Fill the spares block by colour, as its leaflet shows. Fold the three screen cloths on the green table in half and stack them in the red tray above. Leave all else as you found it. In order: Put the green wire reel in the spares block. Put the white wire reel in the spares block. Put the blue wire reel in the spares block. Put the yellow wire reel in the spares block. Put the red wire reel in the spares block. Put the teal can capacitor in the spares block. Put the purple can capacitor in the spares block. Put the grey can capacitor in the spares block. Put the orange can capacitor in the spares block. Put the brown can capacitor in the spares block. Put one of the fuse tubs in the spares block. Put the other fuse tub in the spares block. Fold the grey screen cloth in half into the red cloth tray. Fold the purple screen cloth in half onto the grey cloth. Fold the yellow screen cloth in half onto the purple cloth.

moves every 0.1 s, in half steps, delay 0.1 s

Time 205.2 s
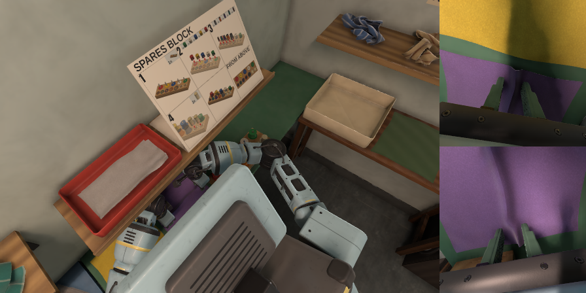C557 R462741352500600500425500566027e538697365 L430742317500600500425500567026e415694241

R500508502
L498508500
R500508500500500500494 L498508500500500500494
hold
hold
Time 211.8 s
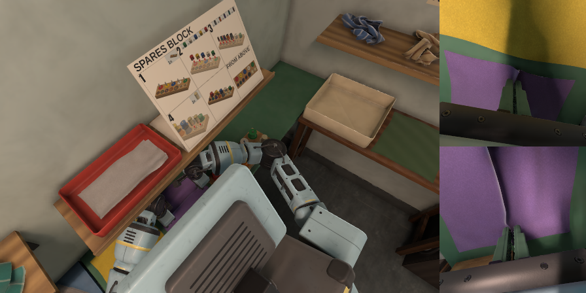C557 R461741352499600500425499566007e538697366 L430742317500600500425500567002e416694241

R502508500498500498497
hold
hold
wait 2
R502504500504500504500 L500502500504500504500
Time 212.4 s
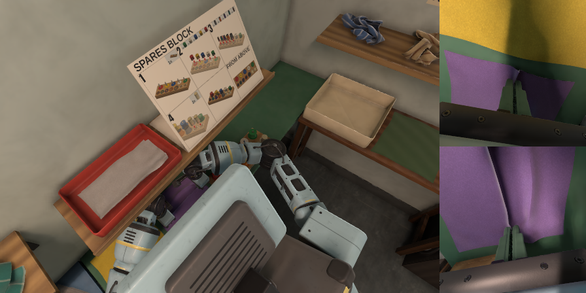C557 R461741352499600500425499566002e538697365 L430742317500600500425500567002e416694241

R502500500509500509500 L500496500509500509500
R502492500514500516500 L500488500514500516500
R502482500518500520500 L500480500518498520500
R500476500520500522500 L500476498520498522500
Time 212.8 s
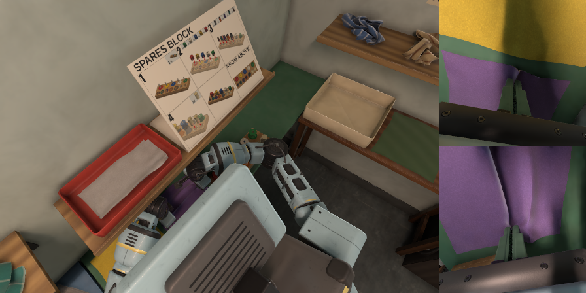C557 R462741352492600506425490566002e541697366 L430741317493600506426491566002e414693239

R500476500522500523500 L500476498520500522500
R500476500522500523500 L500474500520500522500
R500474500522500523500 L502472500520500522500
R500472502520502522500 L500472500519500524500
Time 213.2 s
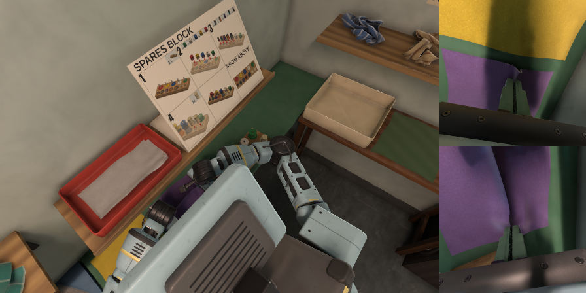C557 R462736352476595521429468563002e547696368 L430735317477595521429469563002e411691235

R500474500520500522500 L500474500519500524500
R500474500522500523500 L500474500522500523500
R500472500522500523500 L500472500520500522500e493480489
R500464500520500522500 L500464498520500522500
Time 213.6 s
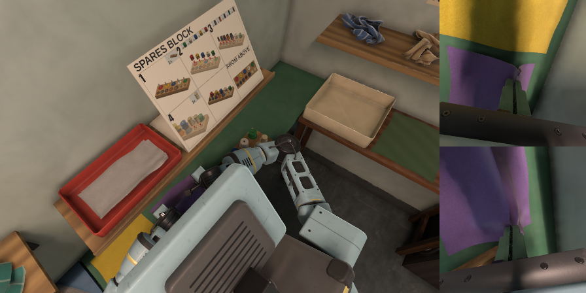C557 R462729352460585535437447556002e551695369 L430729317461585535436448556002e410688233

R502456498520500522500 L502454496520500522500
R503442494522500521500 L503442492520500522500
R503432488520502520500 L503432488518500522500
R503438474514500516500 L503438474512498516500
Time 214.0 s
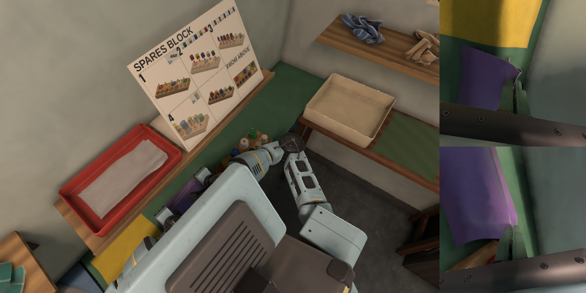C557 R462720351447571546447429547002e554694369 L431719316448571547447430547002e409683232

R503450460e472470497 L503450458507498509500
R498462445500498498500 L503464440500498500500
R498470433495498493500 L502472430495498493500e483472456
R498476427493498491500e435472484 L501476426491496491500e483456452
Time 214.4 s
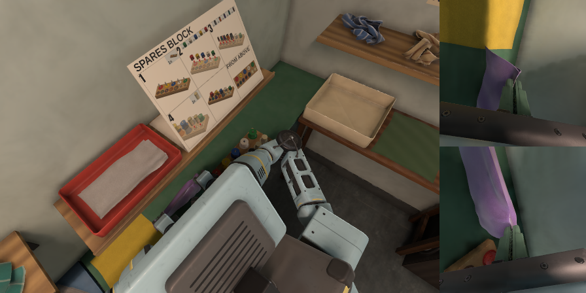C557 R462708343442564550451423542002e549688369 L432708308443565550451424543002e407677227

R500476428491498489500e444448483 L505476426491496491500e490452448
R506474428489498487500e454428481 L509476426489498489500e492448445
R512476431487500486500e462420480 L512476429487500486500e496454447
R513480443489500489500e474432479 L513482443487500486500e497472459
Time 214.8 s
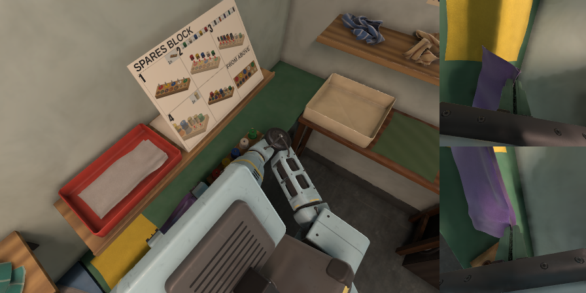C557 R463703328446572545445430546002e537677365 L433702292447572545445430546002e404668215

R509486461493500491500e484448482 L509488461491498491500
R504494480494500495500e495472491 L504494482494498495500
L500500496498500498500
L500500500
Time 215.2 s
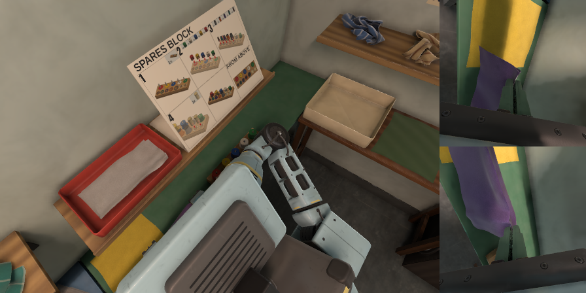C557 R465699318451577541441437550002e533666362 L435699282452578540440437550002e404663209

hold
hold
hold
hold
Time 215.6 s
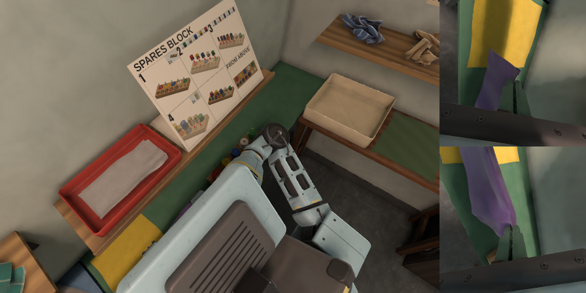C557 R465700318451578540441437550002e533666362 L435699282452578540440437550002e404663209

hold
hold
hold
hold
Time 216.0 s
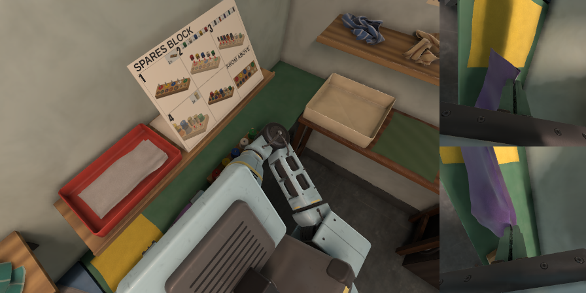C557 R465700319451578540441437550002e533666362 L435699282452578540440437550002e404663209

hold
hold
hold
hold
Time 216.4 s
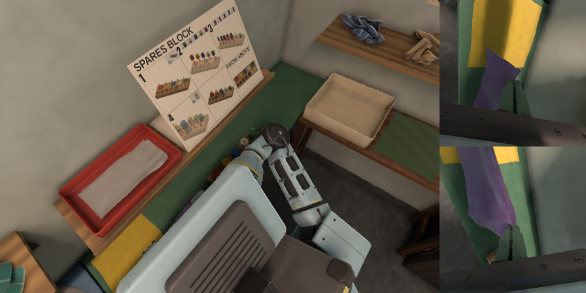C557 R465700319451578540441437550002e533666362 L435699282452578540440437550002e404663209

hold
hold
hold
hold
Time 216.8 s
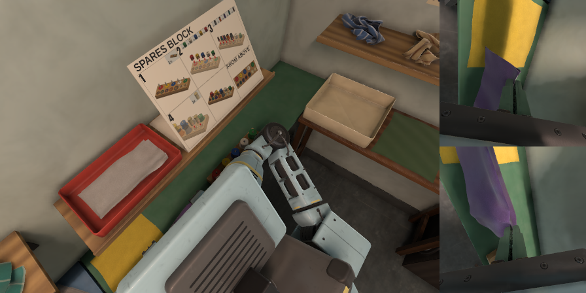C557 R465700319451578540441437550002e533666362 L435699282452578540440437550002e404663209

hold
hold
hold
hold
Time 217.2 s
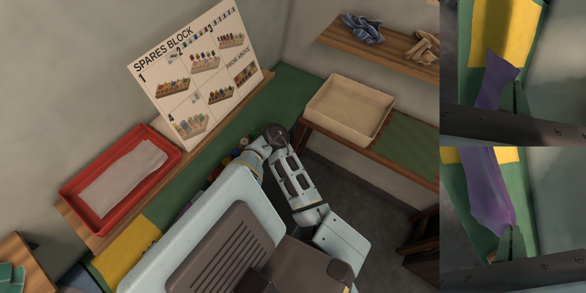C557 R465700319451578540441437550002e533666362 L435699282452578540440437550002e404663209

hold
hold
hold
hold
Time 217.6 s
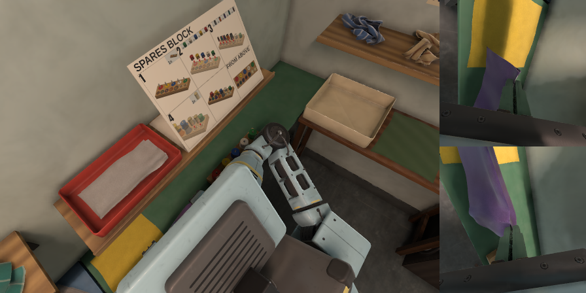C557 R465700319451578540441437550002e533666362 L435699282452578540440437550002e404663209

hold
hold
hold
hold
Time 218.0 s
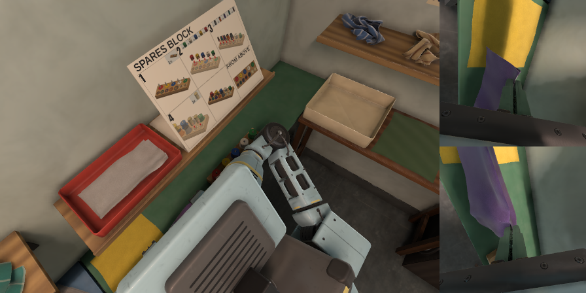C557 R465700319451578540441437550002e533666362 L435699282452578540440437550002e404663209

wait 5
R500494500 L500494500e500504504
R500482500e496498500 L500484500e499504506
R500472500e494494497 L500472500e500496504
R500466500502500500500e496484498 L500464500e502486502
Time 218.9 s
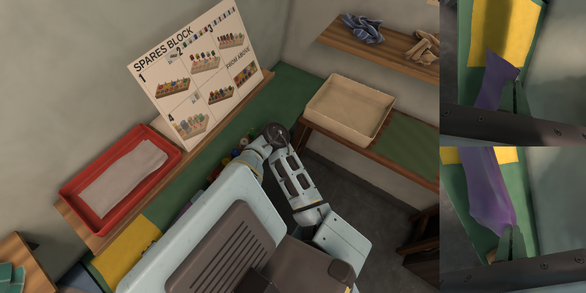C557 R465698319451577540441437550002e533666362 L435697282452578540440437550002e404664209

R500456500e498474496 L500456500500500502500e502478502
R502448500e500466496 L502448500e504470502
R500446500e503462494 L500446500e504466500
R500460500e502470496 L500458500e502472498
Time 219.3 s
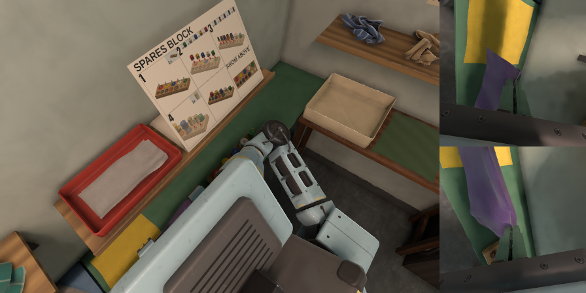C557 R465688319451577541441436550002e533660361 L435688282452578540441437550002e404659210

R500468500e500476496 L500468500e502478500
R500466500e500474496 L500466500e502476500
R500464500e502468496 L500464500502500500500e502472496
R500464500e504466496 L500464500e502470496
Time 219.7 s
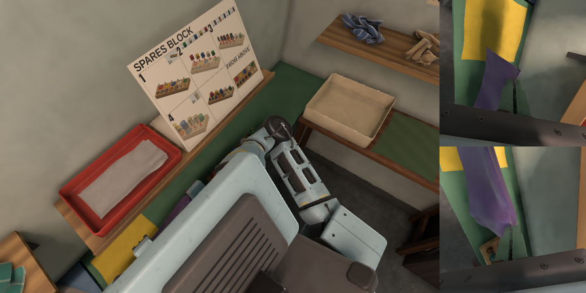C557 R465679319451577541441436550002e533654360 L435679283452578540441437550002e405653210

R500460500e504464496 L500460498e504468498
R500454500e504460496 L500456500e504464498
R500454500e507458495 L500454500e504460498
R500454500e507458495 L500454500e504458496
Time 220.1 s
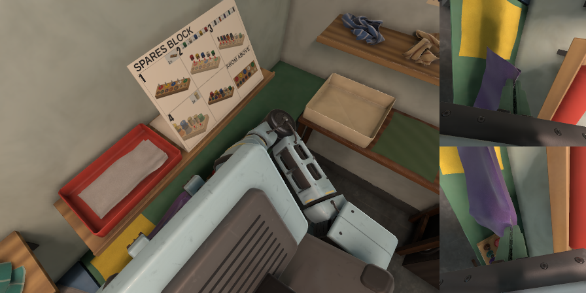C557 R465670318451577541441436550002e534646359 L435670282451577541441437550002e406646209

R502454500e507458495 L500452500e507460495
R502458500e507462495 L500458500e506466497
R500460500e509462495 L500460498e507464495
R500456500502500502500e511456493 L500456500e509458493
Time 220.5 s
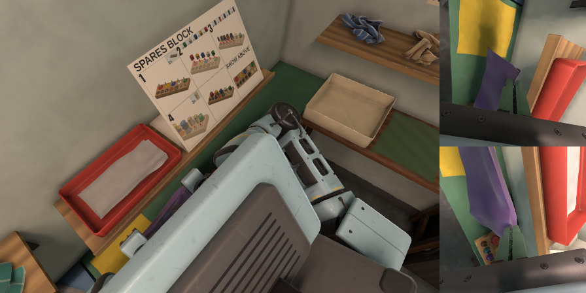C557 R465661318451577541441436550002e535637358 L435660282452577541441437550002e407638209

R502452500e511452491 L500452500500500502500e509456491
R502454500e513454491 L500454500e511458491
R500456500e515454490 L500456500e511458489
R500460500e516456488 L500460500e514460487
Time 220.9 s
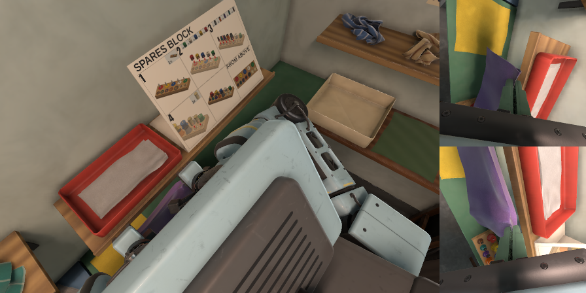C557 R465650318450576541442435549002e537627356 L435650282451577541441436550002e409628207

R500466500e518460488 L500466500500500498500e514466483
R500476500498500498500e519466488 L500476500e514472483
R498490502e513482491 L498488500e511488489
R498502502498500498500e504500496 L498500502498500498500e504506498
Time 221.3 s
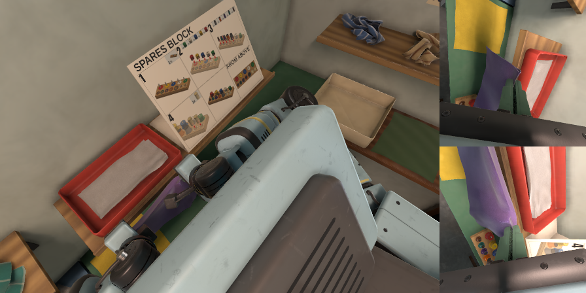C557 R465643318451577541441436549002e541618354 L435643282451577541441436550002e412621204

R498506502 L498506502
hold
hold
hold
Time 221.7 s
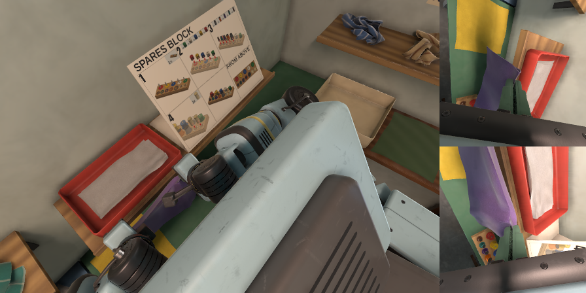C557 R465644319452578540440437550002e542619353 L434644283452578540440438550002e413622204

hold
R500480500e504476498 L500480500e502476498
R500458502e509452495 L498458500e505448493
R500432502498500500500e509442491 L498434500498500500500e512418485
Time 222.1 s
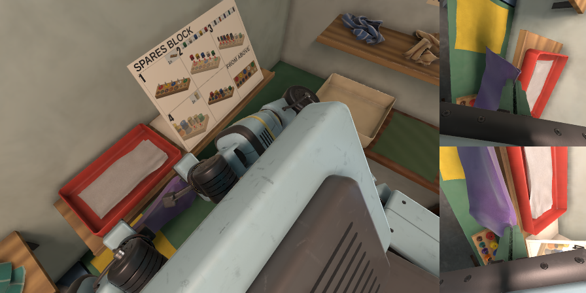C557 R465642319452578540440437550002e542617353 L434642283452578540440438550002e413620203

R498418504e512432485 L496422502e518406482
R489418511e508436483 L487418511e518426488
R477428522 L476428519502500500500e514456500
R462442536502500502500 L460442534504500502500
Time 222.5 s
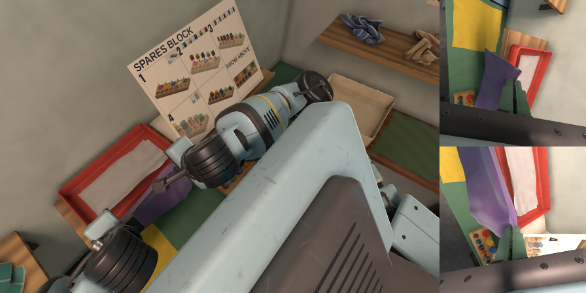C557 R463626320452578540440437550002e544603350 L433626284452578540440438551002e416603201

R448452546 L447452544
R446470548504500502500 L444468546504500504500
R448484546 L447484544
R449494544502500502500 L447494542
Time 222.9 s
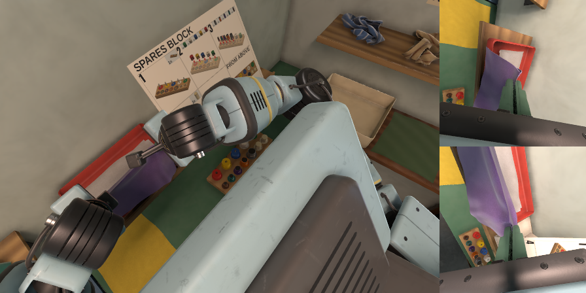C557 R453617329451577540441437550002e541600348 L423617292451577541441436550002e418600204

R451498543 L451498543
R462500536 L460500536
R473500525 L471500525
R486500513 L485500510
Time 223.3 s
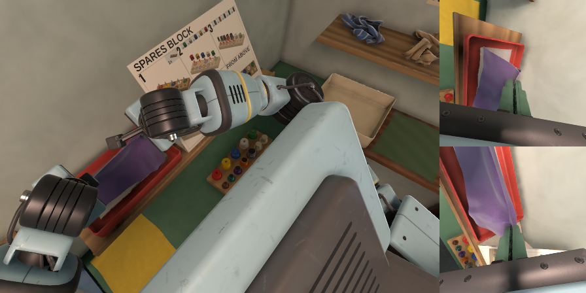C557 R443616337451577541441436549002e536601346 L413616301451577541441436550002e419601209

R496500504 L496500502
hold
hold
hold
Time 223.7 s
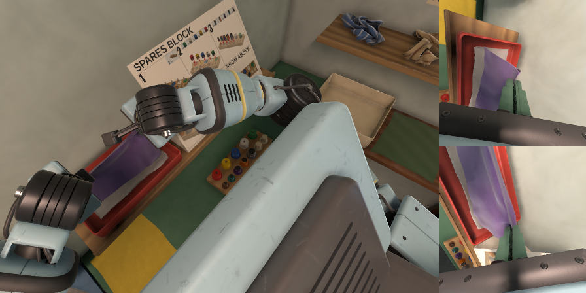C557 R441616339450577541441436549002e535601345 L411616302451576542442435549002e419602209

hold
hold
hold
hold
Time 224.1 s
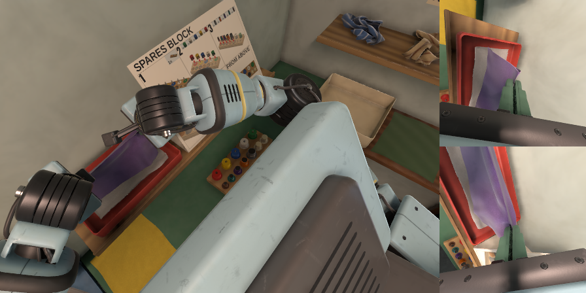C557 R441616339451577541441436549002e535601345 L411616302451576542442435549002e419602209

hold
hold
hold
hold
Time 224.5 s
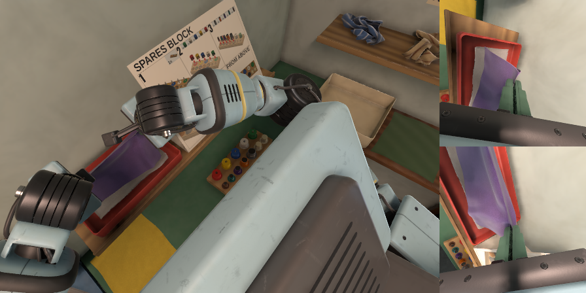C557 R441616339451577541441436549002e535601345 L411616302451576542442435549002e419602209

hold
hold
hold
hold
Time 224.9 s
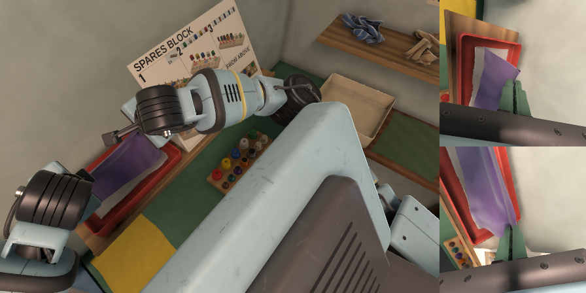C557 R441616339451577541441436549002e535601345 L411616302451576542442435549002e419602209

hold
hold
hold
hold
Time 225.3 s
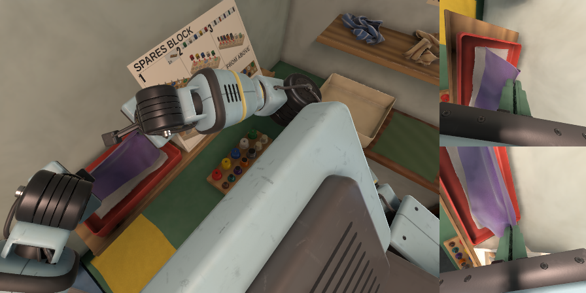C557 R441616339450577541441436549002e535601345 L411616302451576542442435549002e419602209

hold
hold
hold
hold
